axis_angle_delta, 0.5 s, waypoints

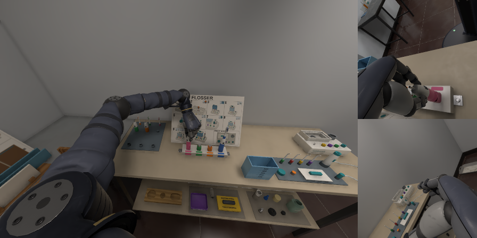R 338 -470 290, 71 67 -21, 69 -72 3, 96, tips 15 -12 123, 21 106 124, 4 106 125, -13 107 122, -28 104 102. L 527 276 111, -1 -1 -100, 49 87 -1, 7, tips 16 -32 124, 15 -64 125, 6 -45 63, -10 -43 56, -22 -42 51. Base. Head 36 36. Camera 121 51 568, 66 47 -59, 58 -81 0

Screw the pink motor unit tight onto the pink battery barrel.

right position: 0.0 0.0 0.0
left position: 0.1 -0.2 -0.1; rotation: 0.02 0.00 -1.00 59.1; gripper: 0.0; thumb: 0.1 -1.7 -0.6; index: 0.3 1.8 -0.6; middle: 0.0 0.0 0.0; ring: 0.0 0.0 0.0; little: 0.0 0.0 0.0
base: 0.0 0.0 0.0
head: -0.1 0.0
